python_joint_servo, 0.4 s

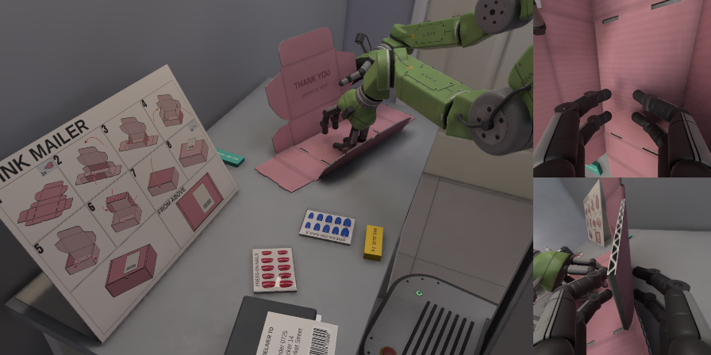R joints 24 -15 55 28 105 -108 36, 481 -115 91, 28 91 -32, 82 -40 -41, 30, tips 18 -23 147, 18 23 147, -18 22 146, -18 -23 147. L joints -35 -34 43 79 10 -70 40, 425 4 27, 48 -15 -86, -83 24 -50, 29, tips 18 22 146, 18 -23 147, -18 -23 147, -18 22 146. Torso joints 782. Base. Camera 33 893 612, 45 -66 -60, -83 -56 0
right.servo_j([0.413, -0.261, 0.960, 0.481, 1.831, -1.877, 0.636])
right.gripper.move(0.030)
right.move_thumb(0.018, -0.023, 0.147)
right.move_index(0.018, 0.023, 0.147)
right.move_middle(-0.018, 0.022, 0.146)
right.move_ring(-0.018, -0.023, 0.147)
left.servo_j([-0.604, -0.591, 0.757, 1.375, 0.166, -1.224, 0.703])
left.gripper.move(0.029)
left.move_thumb(0.018, 0.022, 0.146)
left.move_index(0.018, -0.023, 0.147)
left.move_middle(-0.018, -0.023, 0.147)
left.move_ring(-0.018, 0.022, 0.146)
torso.move(0.782)
base.move(0.000, 0.000, 0.000)

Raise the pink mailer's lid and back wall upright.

right.servo_j([0.446, -0.314, 0.934, 0.550, 1.897, -1.986, 0.384])
right.move_middle(-0.018, 0.017, 0.145)
left.servo_j([-0.606, -0.582, 0.737, 1.357, 0.145, -1.197, 0.705])
left.gripper.move(0.040)
left.move_thumb(0.019, 0.032, 0.149)
left.move_ring(-0.018, 0.036, 0.149)
torso.move(0.781)
